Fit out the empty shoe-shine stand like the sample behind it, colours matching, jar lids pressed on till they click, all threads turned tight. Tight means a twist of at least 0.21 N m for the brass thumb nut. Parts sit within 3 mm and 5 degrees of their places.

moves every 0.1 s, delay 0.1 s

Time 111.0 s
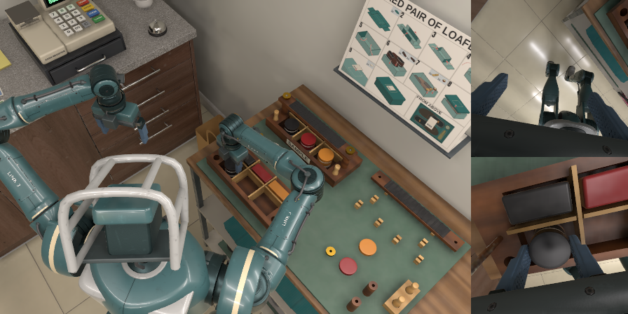C557 R499796437500600500563501422053e550732382 L426729420501600500596499473110e358687391

hold
hold
R500501500500500500510
R500501500500500500505
hold
hold
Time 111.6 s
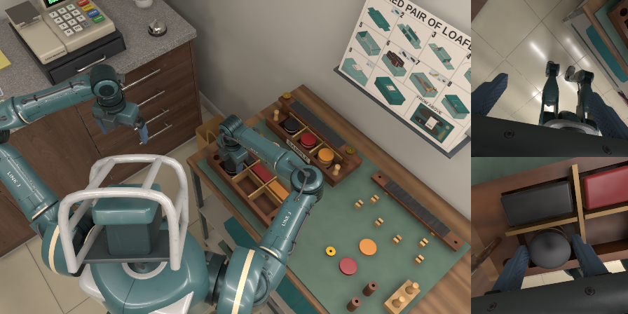C557 R499797437500600501563500422063e550732382 L426729420501600500596499473110e358687391

hold
hold
hold
hold
R500491500
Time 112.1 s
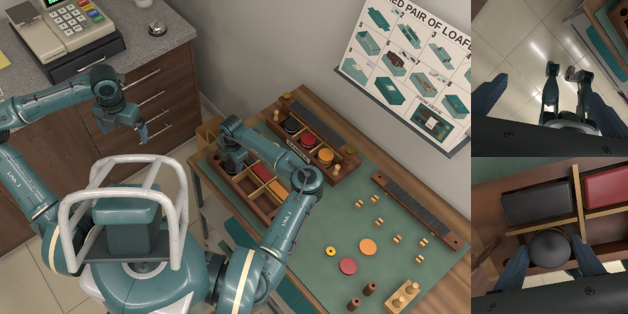C557 R499797437500600501563501422058e550732382 L426729420501600500596499473110e358687391

R501476499
R507466493500502500514
R518465483500504500500
R527470474500505500500e530481476
R533477468499506501500e534485470
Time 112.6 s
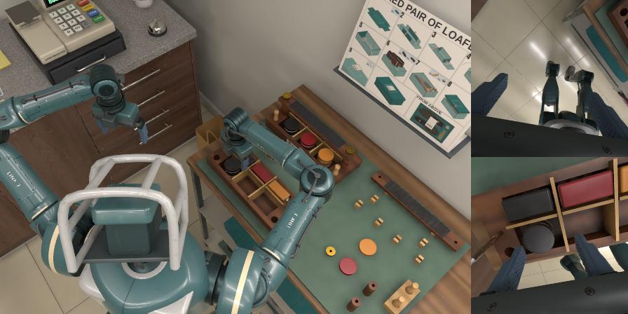C557 R505782432500600501560501420072e555725378 L426729420501600500596499473110e358687391

R535481466499507500500
R536482466500508500500
R536483465500508500500
R536484465499507500500
R536486465499507500500
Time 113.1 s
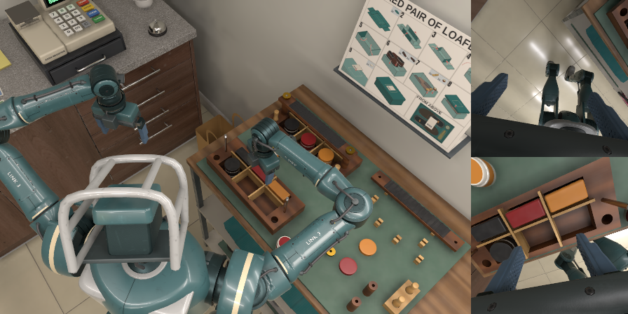C557 R524772413500600501548501412072e574720359 L426729420501600500596499473110e358687391

R537488464499507500500
R538493464499508500500
R538498464499508500500e517504451
R537504464499507500500
R536511465499507500500
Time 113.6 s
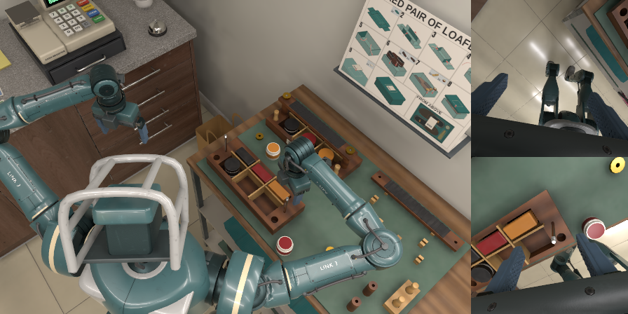C557 R545768394499600501535501406072e586721334 L426729420501600500596499473110e358687391

R536518466499507500500
R536521466499507499500
R535523467500507499500
R533525468500507500500
R533526468499507500500
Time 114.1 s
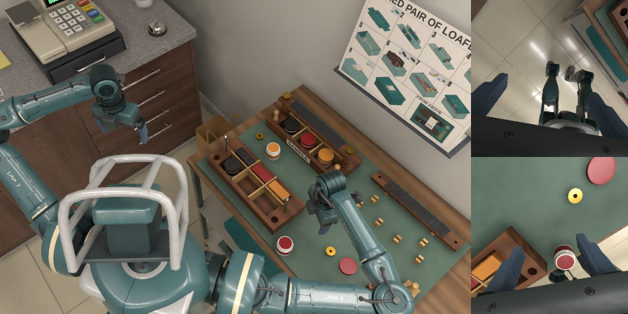C557 R565778375500600501522501402072e589730306 L426729420501600500596499473110e358687391

R533527468499507499500
R532527469500506499500
R532527469500506500500e486509464
R530524471500506500500
R525520476500505500500
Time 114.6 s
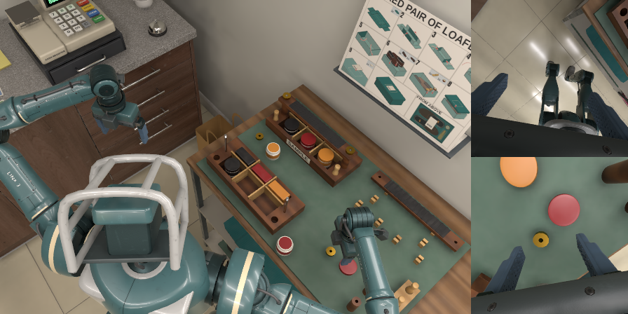C557 R582793358499600500510500400072e583736284 L426729420501600500596499473110e358687391

R517514484499504500500
R507506493
R502501498500500499500
hold
hold
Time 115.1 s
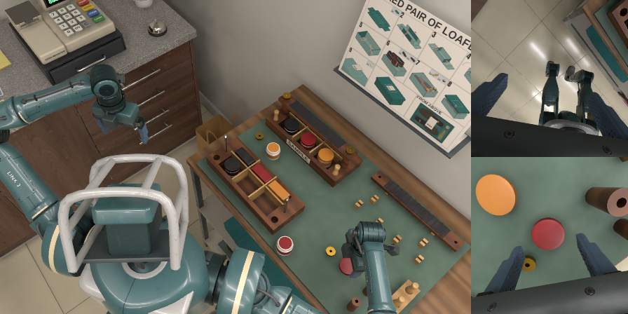C557 R588798352500600500506500400072e580737278 L426729420501600500596499473110e358687391

R501511502
R502522502
R502524501
R501520501
R500512500
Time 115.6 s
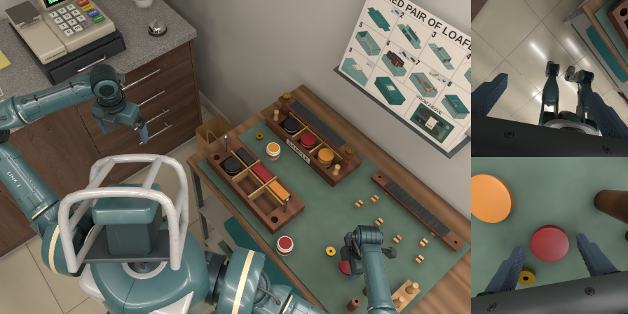C557 R589806353500600500506500400072e581736279 L426729420501600500596499473110e358687391

R500504500
hold
R500500500500500500460
R500500500500500500460
R500500500500500500460
R500500500500500500460
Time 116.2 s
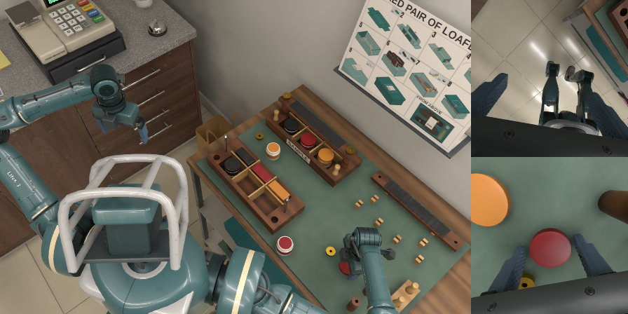C557 R589808353500600500506500400057e581736280 L426729420501600500596499473110e358687391

R500500500500500500460
R500500500500500500490
R500500500500500500490
R500500500500500500490
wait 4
R498487501
R493474502e498503497
R480473507e500504501
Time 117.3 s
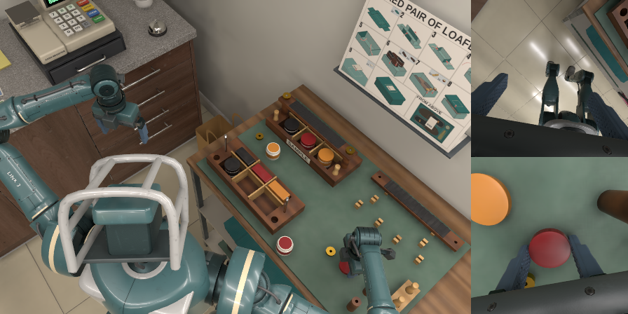C557 R589804353500600500506500400053e580736279 L426729420501600500596499473110e358687391

R467479513
R460484517
R457487517
R456488516
R457488517
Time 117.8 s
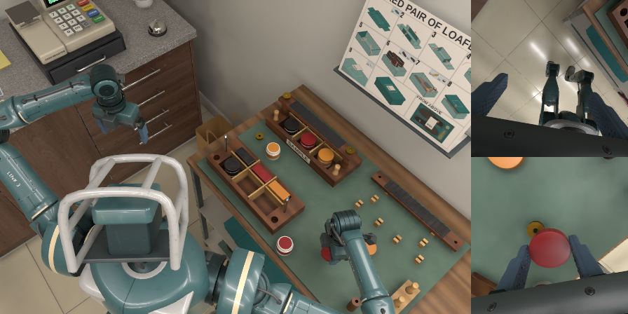C557 R569794361500600500506500400053e584735288 L426729420501600500596499473110e358687391

R457488517
R459488516
R465490514
R473492511
R485496506
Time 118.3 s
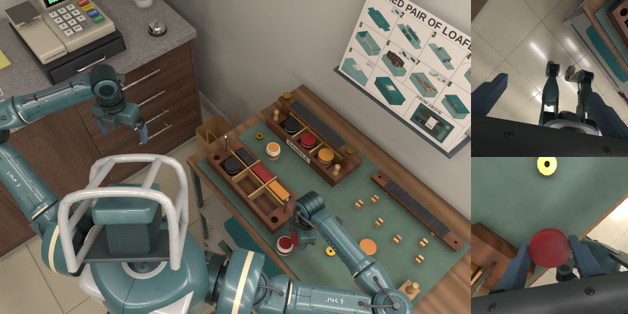C557 R548788368500600500506500400053e589732307 L426729420501600500596499473110e358687391

R495499502
hold
hold
R495510497
R490519494501500500500
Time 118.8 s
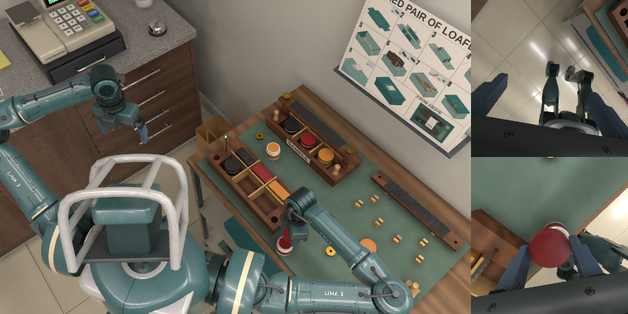C557 R544789369500600500505500400053e589732308 L426729420501600500596499473110e358687391

R490520495
R494518497
R498516499
R499514499
R500511500
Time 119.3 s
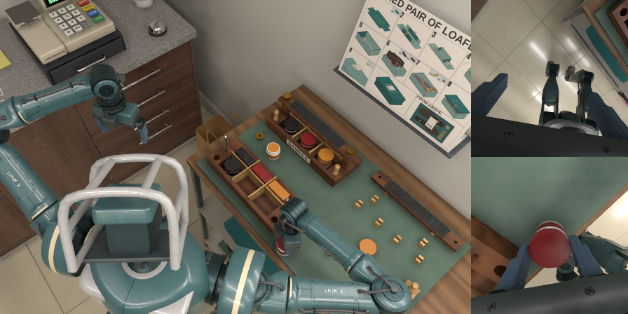C557 R541799367500600500506500400053e589734309 L426729420501600500596499473110e358687391

R500509500
R500511500
R501513500e501499504
hold
hold
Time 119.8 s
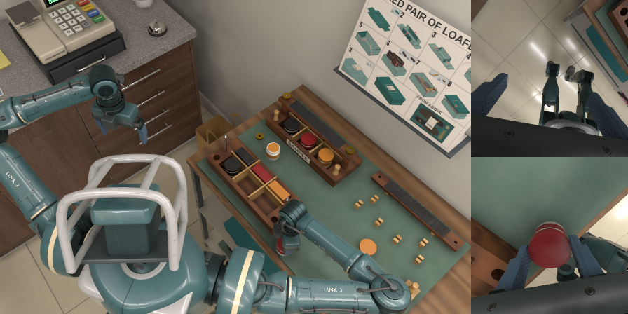C557 R541800367500600501506501400053e589733310 L425729420501600500596499473110e358687391

hold
hold
R500497500
R500482501
R497464505500499500500
R493455510500496500500
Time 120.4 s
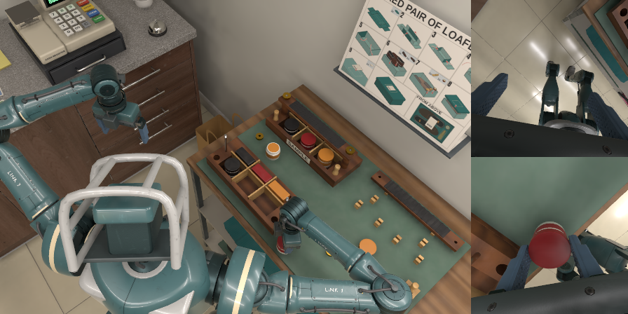C557 R541795368500600500506501400053e589733310 L426729420501600500596499473110e358687391

R487463523500492500500
R482476535500489500500e496483549
R479486541500486500500e492483554
R478491542500485500500e489488552
R477494543500486500500e486491550
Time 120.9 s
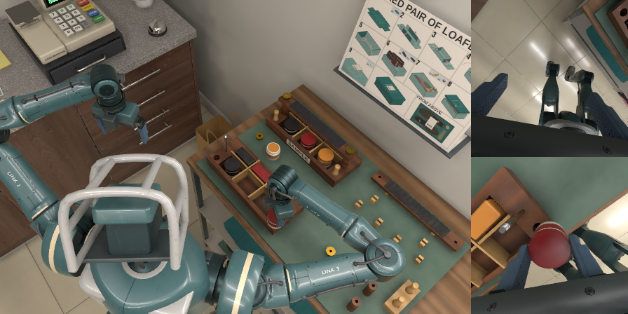C557 R532780384500600500525500403053e587725329 L426729420501600500596499473110e358687391

R477496543501486500500e482492547
R477496543501485500500e480493543
R477497543501485500500e478496541
R478499543500486500500e476498539
R479503541500487500500e475499535
